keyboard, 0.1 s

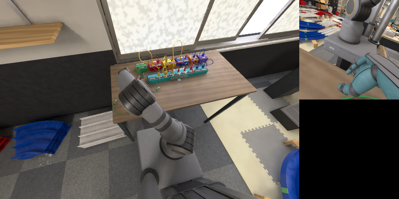R -21 562 335, 45 89 10, 22 0 -98, 15, tips 13 20 104, 13 59 105, 5 37 62. Base. Camera 624, 0 85 53, 100 0 0

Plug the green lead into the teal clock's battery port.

> d6 f2 w9 i1 q5 l3
